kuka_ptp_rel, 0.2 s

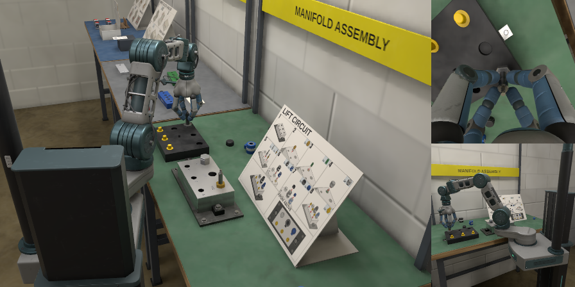R joints 31 -6 22 89 0 69 39, 579 -255 988, 0 0 -100, 45 -89 0, 22, tips 0 -20 157, 20 0 157, 0 20 158, -20 0 158. Torso joints 577. Base. Camera -922 -248 1701, 87 -7 -49, -7 -100 1

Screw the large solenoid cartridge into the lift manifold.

PTP_REL {A1 0.04, A2 0.04, A3 0.40, A4 0.82, A5 -0.02, A6 -1.22, A7 -0.07}
GRIP(12.9)
SET_thumb({thumb_x 0.0, thumb_y 3.8, thumb_z 0.0})
SET_index({index_x -3.0, index_y 0.0, index_z 0.1})
SET_middle({middle_x 0.0, middle_y -4.0, middle_z 0.1})
SET_ring({ring_x 3.6, ring_y 0.0, ring_z 0.1})
